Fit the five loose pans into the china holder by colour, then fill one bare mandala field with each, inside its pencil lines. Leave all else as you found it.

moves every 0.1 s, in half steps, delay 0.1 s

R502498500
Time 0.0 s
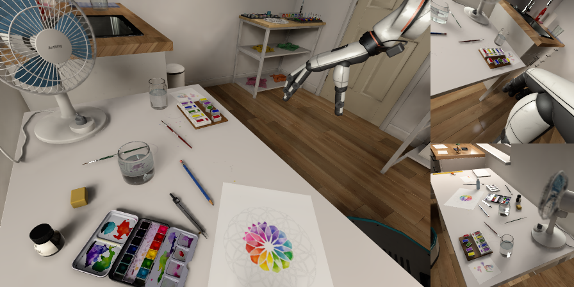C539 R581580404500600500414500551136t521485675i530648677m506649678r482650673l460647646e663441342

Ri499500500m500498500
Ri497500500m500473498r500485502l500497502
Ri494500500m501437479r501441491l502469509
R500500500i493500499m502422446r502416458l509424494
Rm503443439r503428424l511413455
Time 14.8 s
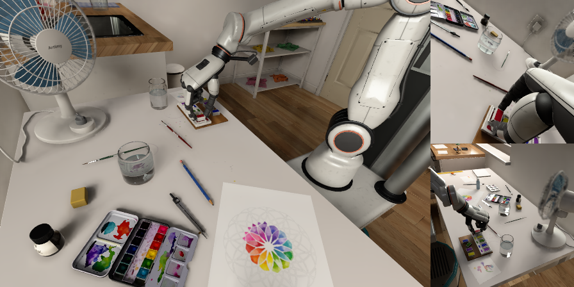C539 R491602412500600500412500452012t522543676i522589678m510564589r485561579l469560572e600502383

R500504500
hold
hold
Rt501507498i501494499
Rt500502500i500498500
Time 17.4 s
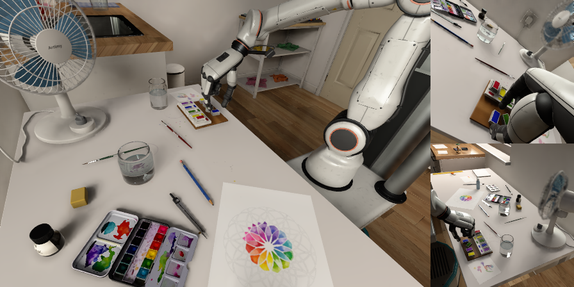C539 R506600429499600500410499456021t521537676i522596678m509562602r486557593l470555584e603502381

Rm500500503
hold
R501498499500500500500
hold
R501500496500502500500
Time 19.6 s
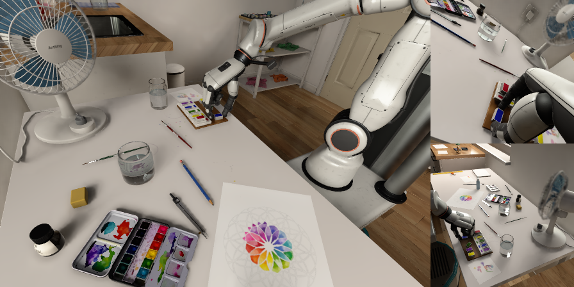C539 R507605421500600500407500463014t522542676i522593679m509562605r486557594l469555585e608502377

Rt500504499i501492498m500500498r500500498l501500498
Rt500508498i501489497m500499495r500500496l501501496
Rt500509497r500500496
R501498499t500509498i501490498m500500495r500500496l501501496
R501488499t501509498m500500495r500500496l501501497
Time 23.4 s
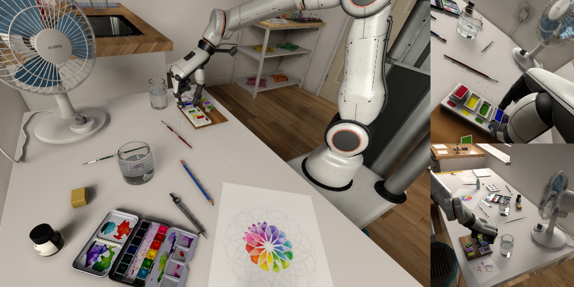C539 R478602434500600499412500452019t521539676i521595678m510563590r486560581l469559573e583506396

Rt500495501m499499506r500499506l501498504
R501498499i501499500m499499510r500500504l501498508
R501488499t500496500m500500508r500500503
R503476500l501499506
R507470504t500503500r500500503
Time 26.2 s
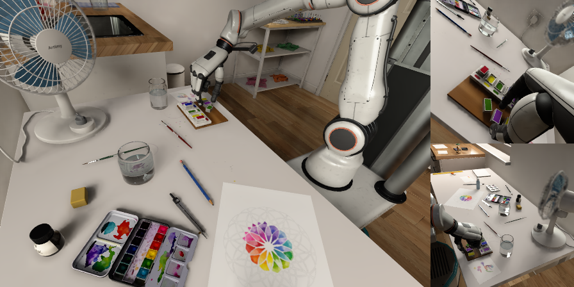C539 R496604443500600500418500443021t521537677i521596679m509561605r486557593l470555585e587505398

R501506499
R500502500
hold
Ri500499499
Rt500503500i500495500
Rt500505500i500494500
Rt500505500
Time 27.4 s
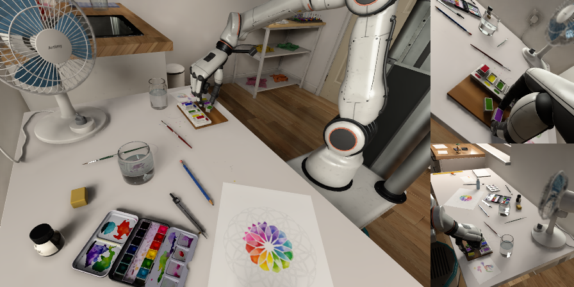C539 R496605443500600500418499443012t522543677i522590678m509562604r486557592l470556584e587505398

R501498499t501511497i502489497m500500495r500500496l501501496
R501490499t501510498m500500495r500500496l501501496
R501480499r500501496
R499466499m500500496r500501496l500501497
R493458499m500500496r500501496l500501497
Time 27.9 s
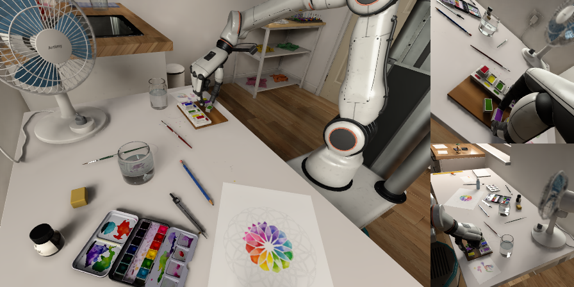C539 R496603443500600500418500443011t521543677i522589678m509561597r486558586l470557578e588505397

R483464497500502500500
R470480496500504500500m500500496r499501496l500501497
R449492492500506500500
R434502490500510500500m500501497r499502498l500501498
R431504490500510500500
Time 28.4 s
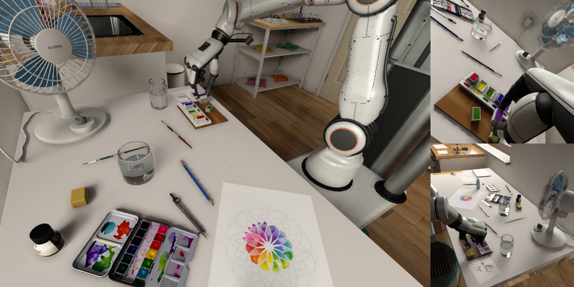C539 R487596442500600500416500446011t521543677i522589678m510561591r486559580l469559573e584506398

R436504490501510501500m500502499r500502499
R453502493
R473500496500504503500
R487500499
hold
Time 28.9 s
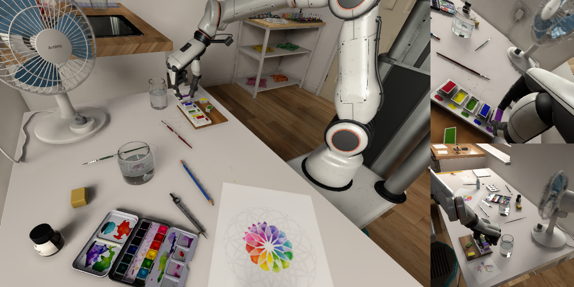C539 R474597441501600499413501451012t521543677i522590678m510563589r486561580l469559573e578508400

hold
R503498500501500501500
hold
R503502500500504500500
R503508500500506500500
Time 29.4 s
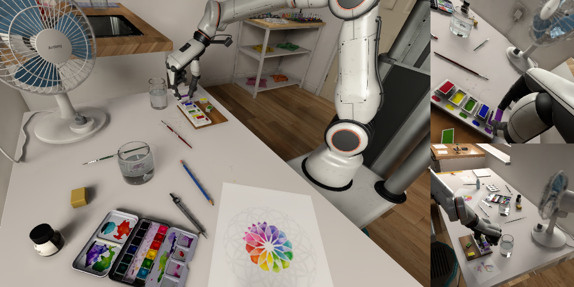C539 R474598441500600500412500452012t521543677i522590678m510563589r486561580l469559573e579508400

R503514500500506500500t502510497
R503516500500504500500
R503516500
R503512500501502501500
hold
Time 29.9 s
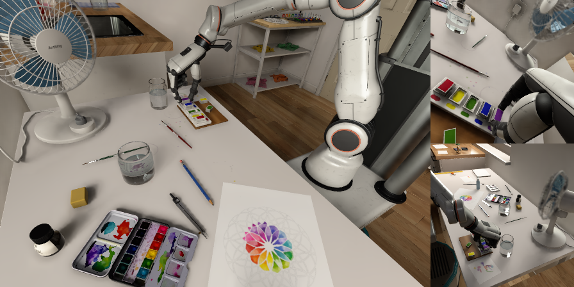C539 R474602441500600500411500455012t522544676i522590678m510563589r486561580l469559573e579507400

hold
Rt501507499i501492498
Rt500502500i500497500
Rt500499500i500501500
Rt500499500i500501500
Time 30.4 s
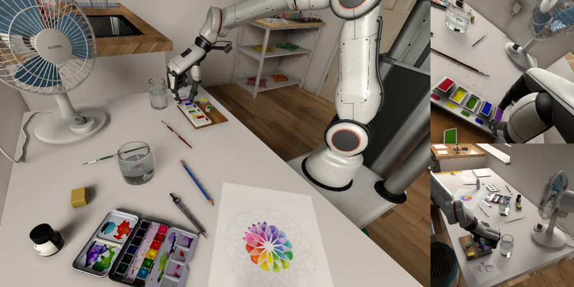C539 R474602441500600500410500456013t522543676i522591679m510563589r486561580l469559573e579507400

Rt500498500i500501500
R501500499t500497500i500502500
Rt500496500i500503500
Rt500498500i500503499
hold
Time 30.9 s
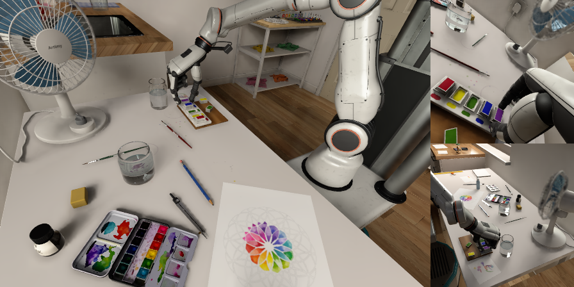C539 R474602441500600500410500456019t522539676i522595678m510564589r486561580l469559573e579507400

hold
R500496500
R500486500
R503476500t500499500m500499505r500498503l500499502
R507472501m499499508r500499505l500499505
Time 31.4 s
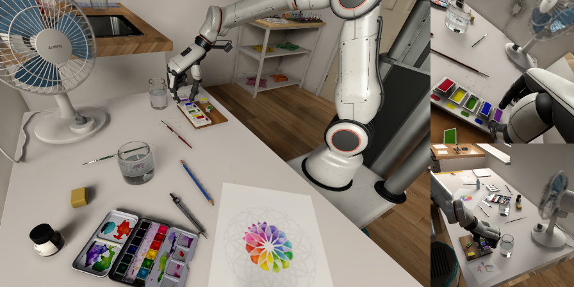C539 R474600441500600500410500456019t522539676i522596678m510563590r486560580l469559573e580507400

R514476506t500498500m499499508r500496507l500498505
R534490517499504499500r500498508l501498508
R554506528500506500500i499499500m500500503r500500506
R569512535500506500500m500500503r500501505l500500504
R571512534500506500500m500500503r500500503l501500502
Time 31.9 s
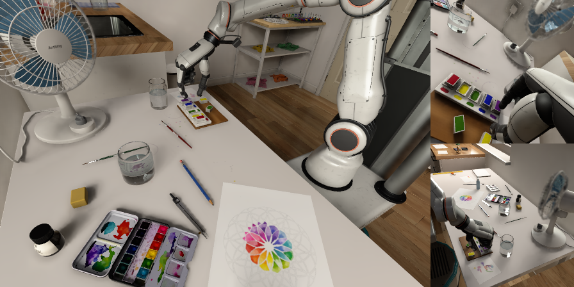C539 R485598447499600500409500459020t522538676i521596678m509562599r486558591l469556582e585505398

R555508527i500499500m500500503
R534506517501502499500m500500503r500499502l501499501
R516502507m500500503l500499501
Rm500500503
Rm500501503
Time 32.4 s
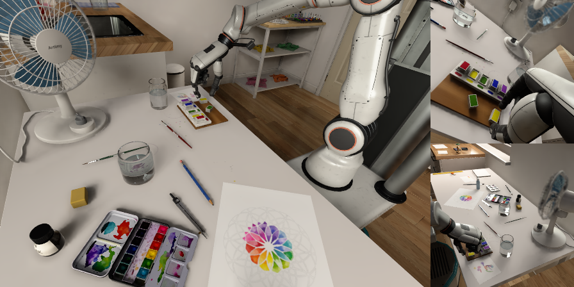C539 R494600451499600501408499461020t522538676i522596678m509561603r486557593l470555584e589504397

hold
R499500499
R496504499499500499500
R492508497
R493516496
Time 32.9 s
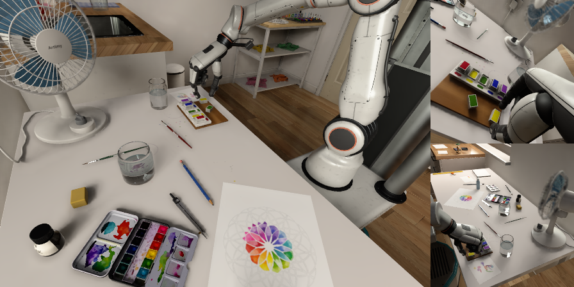C539 R493601451500600500408500461020t522538676i522596678m509562605r486557594l469555584e588505398

R494520497
R499518499
R500514500
hold
R501500499
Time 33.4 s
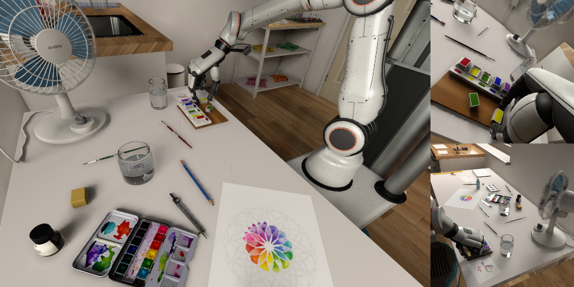C539 R492605451500600500408500461020t522538676i522596678m509562605r486557594l469555584e586505399

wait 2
Rt500501500i500498500
Rt500504500i500495500
hold
Ri500494500
Rt499503501i500494500
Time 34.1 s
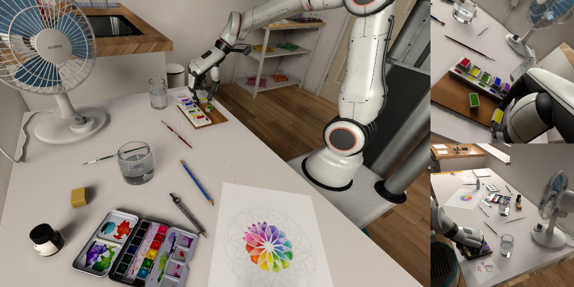C539 R492605451500600500408500461016t522541676i522593678m509562605r486557594l469555584e587505399

hold
Rt499499500i500496499
Rt500503499i501493498m500500499r500500499l501500499
R501500501t501507497i502490497m500499495r500500496l501501496
R500488500t501510497i501490497
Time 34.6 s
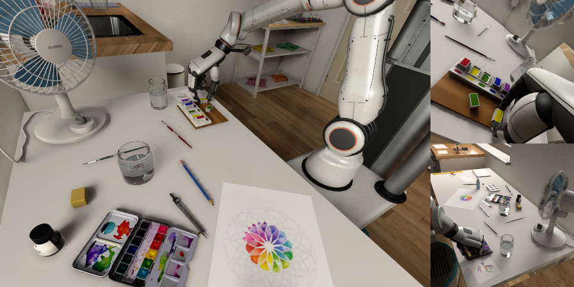C539 R492605451500600500408500461013t521542677i522590678m509562605r486557593l470555584e587505399

R501474499m500500495r500500496l501501496
R500460494t501510498i501491498m500500495r500500496l501501497
R500456486500498500500r500500496l501501497
R494468466500496500500m500500496r500501496l500501497
R490486445500496500500m500500496r500501496l500501497
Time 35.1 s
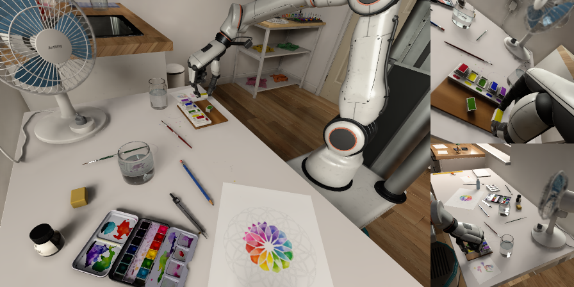C539 R492597449500600500408500460012t521543676i522589678m509562597r486557586l470557578e589504395

R487498419499494499500
R484502402500490500500m500500496r499501496l500501497
R483504401500490500500m500501496l500501497
R486502412500492500500
R490500434m500502498r500502498
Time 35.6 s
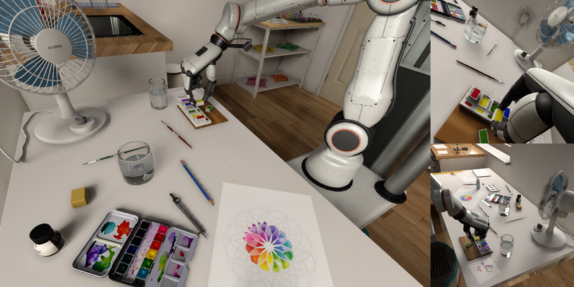C539 R487597426501600501411501454012t521543676i522589678m510563591r486558581l469559573e594502387

R496500459499498501500
R499500482
Rr499502499
hold
hold
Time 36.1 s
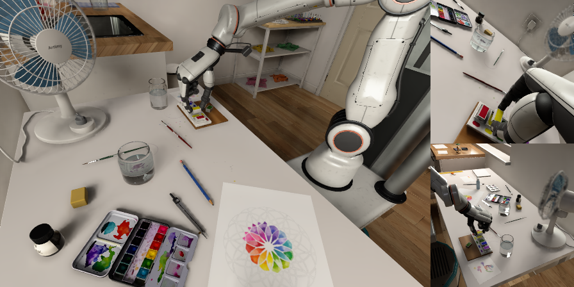C539 R486597418500600501412501452013t521543676i522589678m510564589r486560579l469559572e595502386

R500510503
R501522504500502500500
R503524503500504500500
R503516500
R500508500
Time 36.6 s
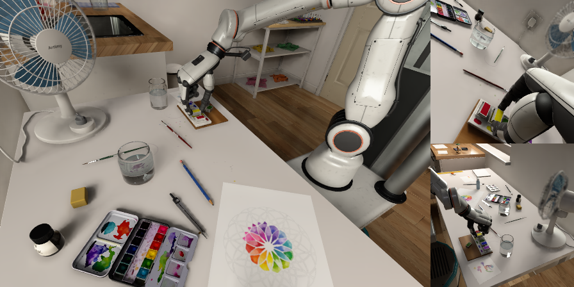C539 R487602419500600500411500454013t521543676i522589678m510564589r485561579l469559572e594502387

R500502500
hold
hold
Rt501507498i501493498
Rt500502499i500497499
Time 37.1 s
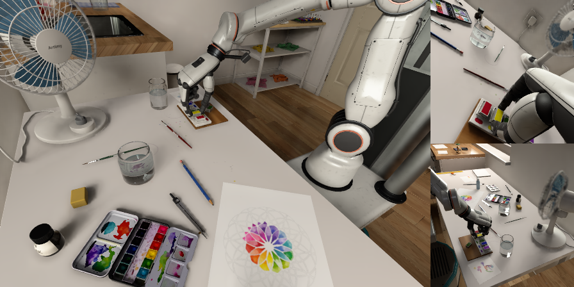C539 R486602419500600500411500454013t521543676i522589678m510564589r485561579l469559572e594502387

Rt500499500i500501500
Rt500499500i500501500
Rt500498500i500502500
Rt500498500i500502500
Rt500496500i499504500
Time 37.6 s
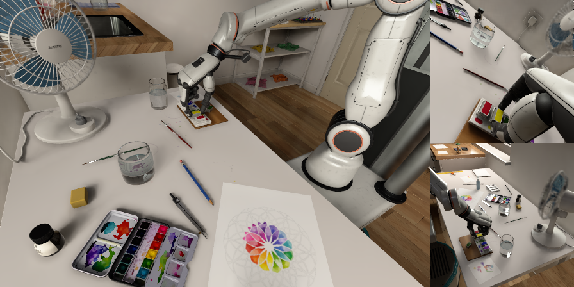C539 R486602419500600500411500454017t521540676i522592678m510564589r485561579l469559572e594502387

Rt500497500
Ri500503500m500499502r500499502l500499502
Rm499501505r501499502l499499504
Rm499499507r501497508l500498504
R501488499m499498511r501498506l501498508
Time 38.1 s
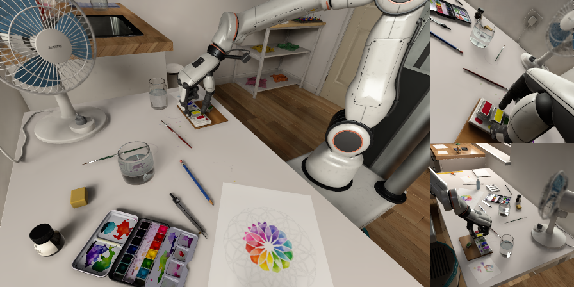C539 R486602419500600500411500454022t521538676i522596678m509564594r486559583l468558576e594502387

R501478499r499499504
R503472503500496500500m500501505r499500503l501500504
R504476507500492500500m500500503r499500503l501500502
R510486513500486500500m500500503l501500502
R517498520499480499500m500500503r500500503
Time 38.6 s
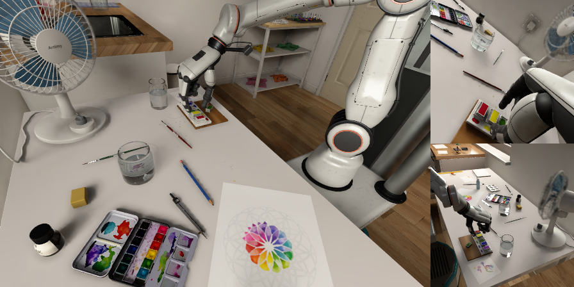C539 R488597420500600501414500448021t521537676i522597678m509562603r486558590l470556583e595502387

R521504527499472499500m500500502r500500503l500499502
R523506531500466500500r500500503
R524508532499466499500
R525508534499466499500r500499502l501500500
R525508534499464499500
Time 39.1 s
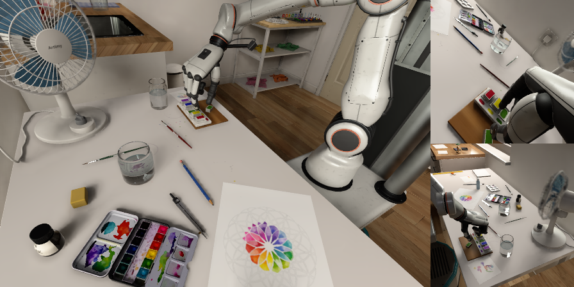C539 R494598429499600500434500425021t521537676i522597678m509562605r486557593l469555585e588504394

R525508531499466499500
R523508528500468497500
R520506525500472497500
R514504517500480497500
R510502510500488497500
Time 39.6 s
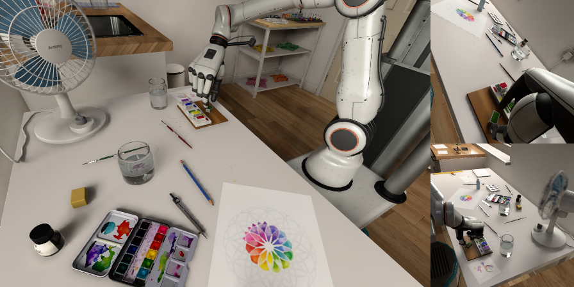C539 R499600436500600500456499410021t521537676i522597678m509562605r486557594l470555585e582507401

hold
R501500501
R500498500500500500500
hold
R500500497
R497502494
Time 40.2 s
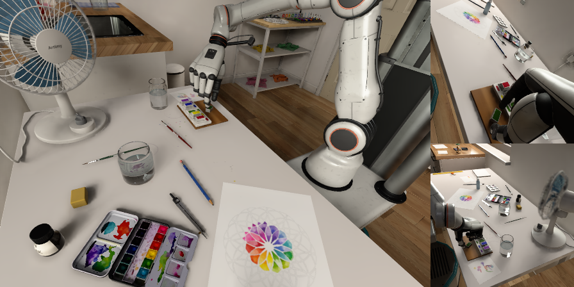C539 R500600437500600499459499409021t521537676i522597678m509562605r486557594l470555585e581507402

R493506490
R493514490
R494520492
R497520494
R500514497
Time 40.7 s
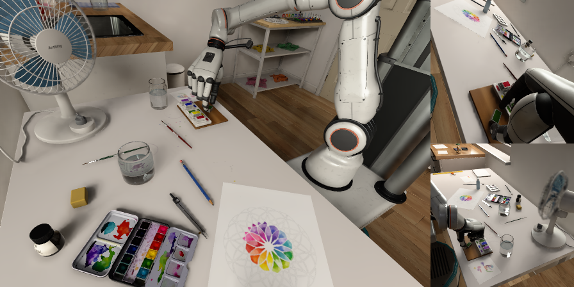C539 R498604435501600499458500409021t521537676i522597678m509562605r486557594l470555585e579508402

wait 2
R501500499i499499500
hold
Rt500501501i499496500
Rt500504501i500494500
Ri500493499
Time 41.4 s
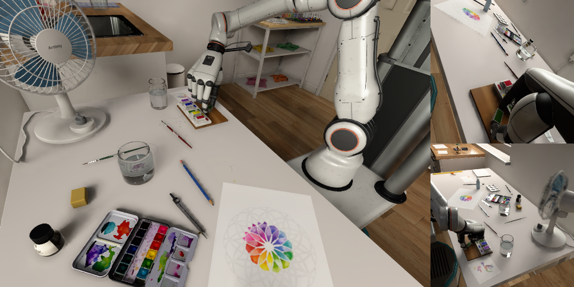C539 R498605434500600499459499409019t521538677i521594679m509562605r486557594l470555585e579508403

Rt500506500
Rt500505499i500496499r500500499
Rt501508498i501493499m500500498r500501497l500500498
Rt501511497i502490498m500500495r500500496l501500496
Rr500500496
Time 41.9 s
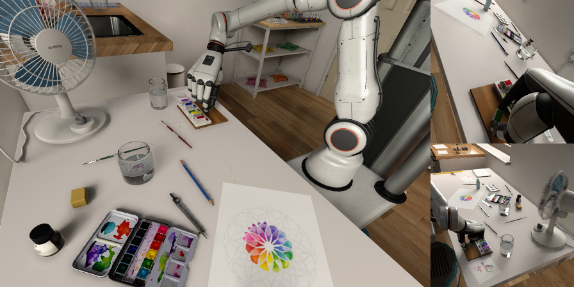C539 R498605435500600500458500409012t521541677i522588678m509562603r486557591l470556583e579508402

R501498499t501511497i501490497m500500495r500500496l501501496
R501488499m500500496r500500496l501501496
R500476500m500500496r500501496
R499466499501502501500m500500496r500501496l500501497
R497462497500506500500m500500496r500501496l500501497
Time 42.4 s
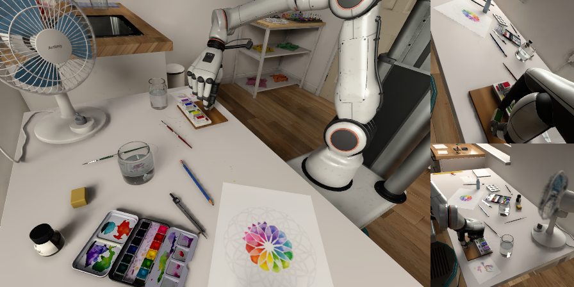C539 R498601435500600500458500409012t521542676i522588678m509562596r486557585l470557577e580507401

R490468493500512500500m500500496r500501496l500501497
R483480489500520500500m500500496r500501496l500501497
R477490486500526500500
R475498483500532500500m500501497r499502498l500501498
R470502482500534500500
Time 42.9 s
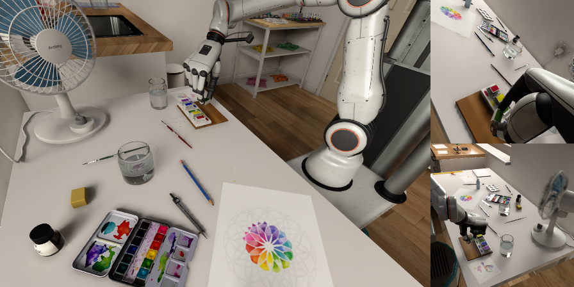C539 R493596432501600499440500420012t521542676i522588678m509562591r486559580l469559573e584506398

R469502480501536501500
R470500482501536504500m500501499r500502499
R472500480500534503500
R473500482501532501500
R477502486503528503500
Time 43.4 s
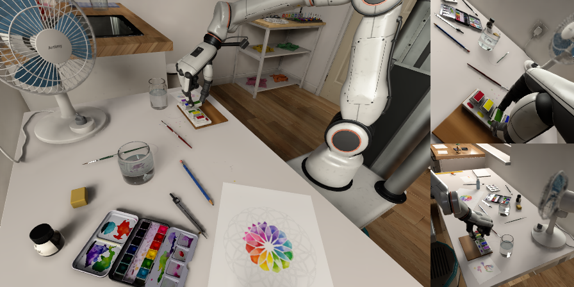C539 R485597427501600499418501443013t521542676i522588678m509564589r486561579l469559572e587504393

R484500490501520504500
R492500494500512503500
R496500496
hold
hold
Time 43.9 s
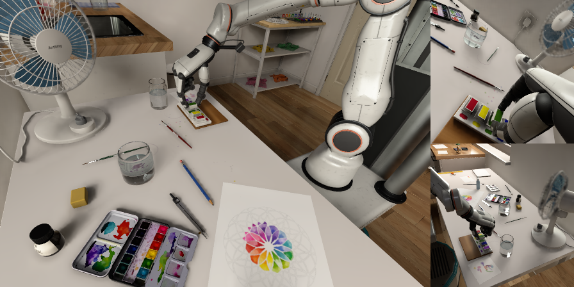C539 R482597425500600499412500452013t521542676i522588678m509564589r486561579l469559572e589503391

hold
R503510503
R503520506500502500500
R501522504
R500516500
R501510499
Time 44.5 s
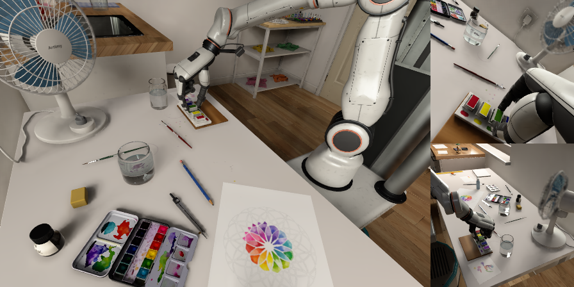C539 R482601426500600499412500452013t521542676i522588678m509564589r486561579l469559572e588504392

hold
Rt501509498i502489497
hold
Rt500507499i501492498
Rt500502499i500497499
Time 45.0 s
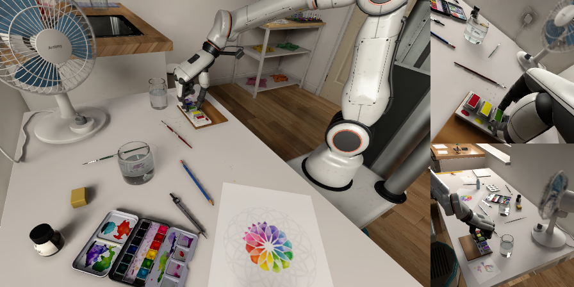C539 R482602426500600499412500452013t521542676i522589678m509564589r486561579l469559572e588504392

Rt500499500i500501500
Ri500501500
Rt500498500i500501500
Rt500497500i500502500
Rt500496500i499503500
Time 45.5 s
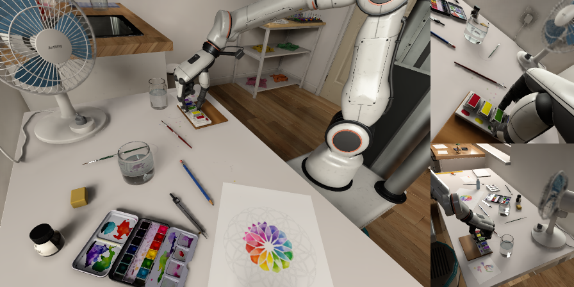C539 R482602426500600499412500452016t521541676i522591678m509564589r486561579l469559572e588504392

Rt500498500
Ri500503500m500500503r500499502l500499502
Rm500498507r500498506l500498505
R500496500t500499500m500496508r500498505
R500488500m499499509r500498509l501498507
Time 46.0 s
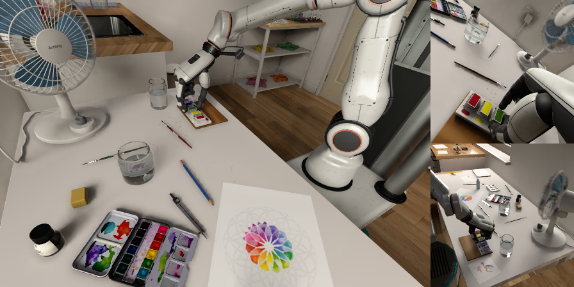C539 R482602426500600499412500452020t521538676i522596678m509562594r486559583l469557575e588504392

R501478499r500500506l501500505
R501464499m500501506r499500505l501500504
R500454500m500500503r500500503l501500502
R500460500m500500503l500500502
R501474499m500501503r500499502l500500502
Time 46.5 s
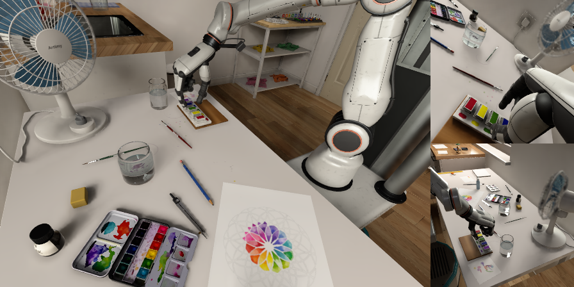C539 R482594426500600500412499452020t521537676i522596678m509561602r486558591l470556582e590503390

R501488499r500499502l500499502
hold
Rl501499501
R500498500
hold
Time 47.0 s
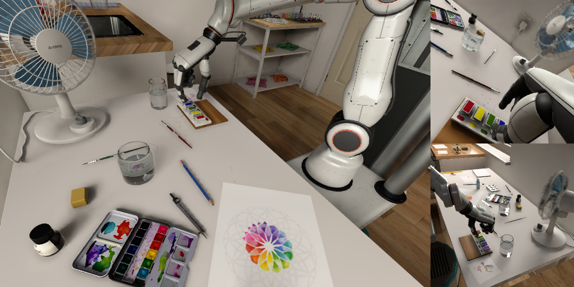C539 R482592426500600499412500452021t521537676i522596678m509562605r486557594l470555585e591503390

Rt500494502i499507502
R501500499t500479504i499523503
Rt501466502i499541500
Rt501456497i501542496
Rt501467495i501529495
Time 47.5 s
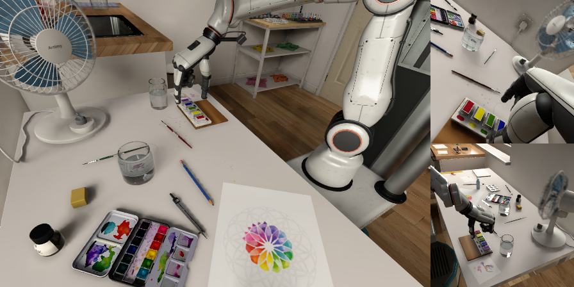C539 R482592426500600499412500452074t521504679i521636679m509562605r486557594l470555585e591503390

Rt500480496
hold
hold
hold
R499498496500504500500t500508502i500497501
R499496490500510500500t500514502i500492502
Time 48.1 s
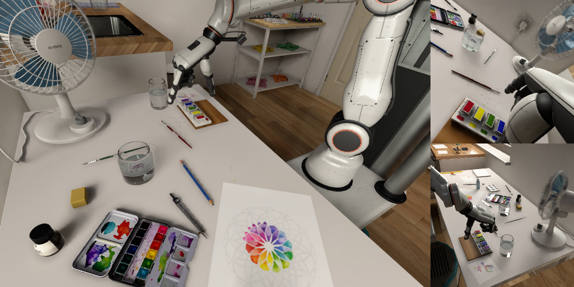C539 R482592426500600499411500453099t521485675i522648676m509562605r486557594l470555585e591503390

R499494484500520500500t500516502i500489502
R497492480501528501500t500512500i500487501
R497494480501532501500t500509500i500488500
R496494479500536500500t500509499i500490499
R496494479500538500500t500511500i500489500
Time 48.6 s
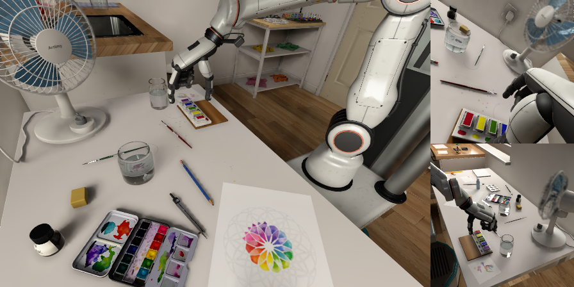C539 R481591421500600499402500479069t522506677i522628678m509562605r486557594l470555585e598502384

R497496480503536500500t500511500i500488500
R497498483503536500500t500511500i500487500
R496498482501538501500t500509496i500488494
R496498482501538501500t500508492i500488486
R499498482500538500500t500509484i501488479
